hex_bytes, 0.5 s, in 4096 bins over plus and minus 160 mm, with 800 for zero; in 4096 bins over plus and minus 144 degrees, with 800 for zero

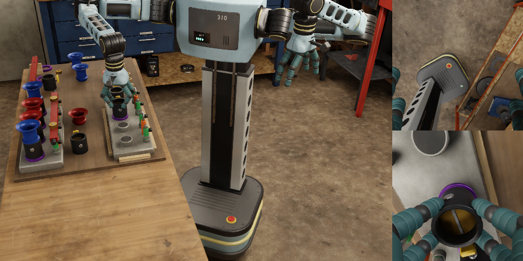R -269 748 1347, 0 100 3, -100 0 7, 26, tips 20 -21 129, 19 21 130, -19 24 130, -19 -25 130. L 311 569 1205, 0 100 0, -77 0 -63, 112, tips 19 66 131, 19 -66 131, -19 -66 131, -19 66 131. Base. Camera 1702, 0 54 84, 100 -1 0

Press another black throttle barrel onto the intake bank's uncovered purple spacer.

7FA8067E98008008009B980C64D889800A729137DAA6D9047DA58690F800800800800800800000800800800800800800800800800800800800800800800
